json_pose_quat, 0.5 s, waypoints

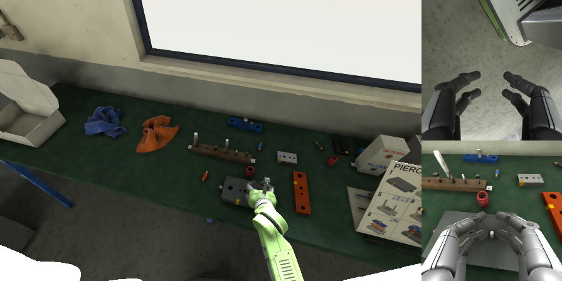R 471 -189 917, 76 -10 -64, -14 -99 -1, 14, tips 18 -15 147, 18 14 146, -18 15 146, -18 -16 146. L -23 365 574, -31 -1 -95, -60 -78 20, 39, tips 18 28 147, 18 -28 146, -18 -28 146, -18 28 147. Base. Head 0 50. Camera 107 1 1647, 64 0 -77, 0 -100 0
{"right": {"position": [0.471, -0.189, 0.917], "rotation": [0.026, 0.902, -0.063, 0.425], "gripper": 0.014, "thumb": [0.018, -0.015, 0.147], "index": [0.018, 0.014, 0.146], "middle": [-0.018, 0.015, 0.146], "ring": [-0.018, -0.016, 0.146]}, "left": {"position": [-0.023, 0.365, 0.574], "rotation": [0.055, 0.931, -0.330, -0.146], "gripper": 0.039, "thumb": [0.018, 0.028, 0.147], "index": [0.018, -0.028, 0.146], "middle": [-0.018, -0.028, 0.146], "ring": [-0.018, 0.028, 0.147]}, "base": [0.000, 0.000, 0.000], "head": [0.002, 0.872]}

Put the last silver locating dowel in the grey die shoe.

{"right": {"position": [0.469, -0.189, 0.926], "rotation": [0.025, 0.903, -0.059, 0.426], "gripper": 0.019, "thumb": [0.018, -0.017, 0.147], "index": [0.018, 0.017, 0.147], "middle": [-0.018, 0.018, 0.147], "ring": [-0.018, -0.018, 0.146]}, "left": {"gripper": 0.040, "index": [0.018, -0.028, 0.147], "middle": [-0.018, -0.028, 0.147], "ring": [-0.018, 0.028, 0.146]}}
